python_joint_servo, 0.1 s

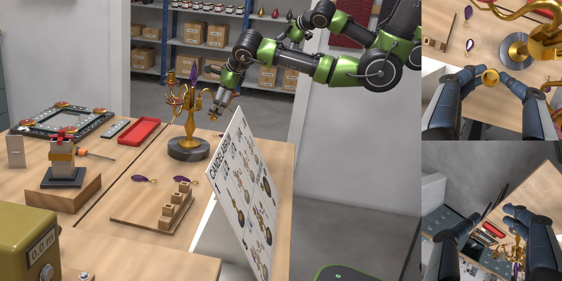R joints -19 -2 115 -38 -63 -125, 565 -139 315, 41 2 -91, -80 49 -35, 38, tips 0 -28 146, 12 27 146, -12 27 146. L joints 13 6 92 33 -70 98, 589 295 203, 27 18 -95, 53 -85 -1, 20, tips 0 20 145, 12 -17 146, -12 -18 147. Torso joints 833. Base. Camera 30 1324 602, 44 -81 -39, -86 -51 9
right.servo_j([-0.324, -0.039, 2.002, -0.665, -1.104, -2.188])
right.gripper.move(0.038)
right.move_thumb(0.000, -0.028, 0.146)
right.move_index(0.012, 0.027, 0.146)
right.move_middle(-0.012, 0.027, 0.146)
left.servo_j([0.224, 0.102, 1.607, 0.582, -1.226, 1.714])
left.gripper.move(0.020)
left.move_thumb(0.000, 0.020, 0.145)
left.move_index(0.012, -0.017, 0.146)
left.move_middle(-0.012, -0.018, 0.147)
torso.move(0.833)
base.move(0.000, 0.000, 0.000)

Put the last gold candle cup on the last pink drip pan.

right.servo_j([-0.324, -0.038, 2.001, -0.665, -1.103, -2.188])
right.move_thumb(0.000, -0.027, 0.146)
left.servo_j([0.181, 0.242, 1.602, 0.331, -1.222, 2.129])
left.gripper.move(0.005)
left.move_thumb(0.000, 0.012, 0.142)
left.move_index(0.012, -0.012, 0.144)
left.move_middle(-0.012, -0.011, 0.145)
